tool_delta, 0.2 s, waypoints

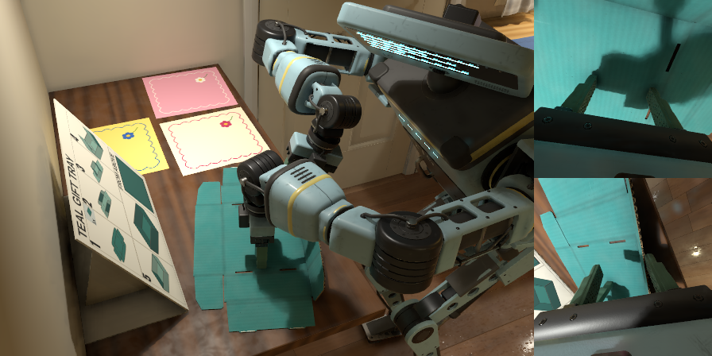R 80 749 857, -37 93 -2, 93 37 7, 65. L 2 808 717, 0 100 0, 6 0 -100, 76. Base. Camera 823, 1 65 76, 100 -2 0

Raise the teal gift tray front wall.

R500490502501500501499 L502500503499501501501
